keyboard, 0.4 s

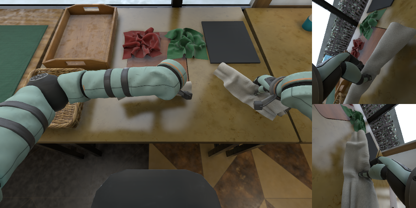R 357 460 277, 26 97 0, 0 0 100, 0, tips 18 45 103, 17 60 105, 4 41 107. L -10 457 306, -26 97 0, 0 0 -100, 1, tips 12 -26 105, 19 -39 105, 4 -41 105. Base. Head 0 52. Camera 542, 0 89 46, 100 0 0

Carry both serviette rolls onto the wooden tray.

R> r10 L> r9 x1
